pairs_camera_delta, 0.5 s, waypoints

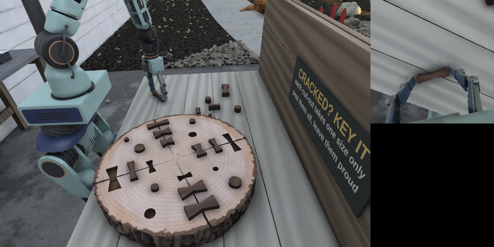R -132 -149 1141, 9 80 59, 57 44 -69, 106. Base. Camera 574, -8 -80 -59

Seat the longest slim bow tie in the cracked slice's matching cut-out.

position x=+0 y=+0 z=+0 grip=-56 | base forward=+0 left=+0 turn_left=+0.0
